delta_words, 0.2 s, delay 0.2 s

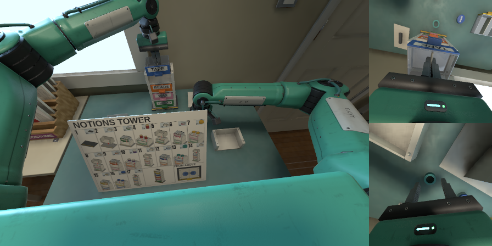R 65 540 367, 0 100 0, -70 0 -71, 56. L -116 338 558, 5 100 0, -99 5 -11, 2. Base. Head -6 54. Camera 586, 0 81 58, 100 0 0

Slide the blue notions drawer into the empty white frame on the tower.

R right 1 L right 2 down 5 tipleft 3 close 2 B500500500 E500500
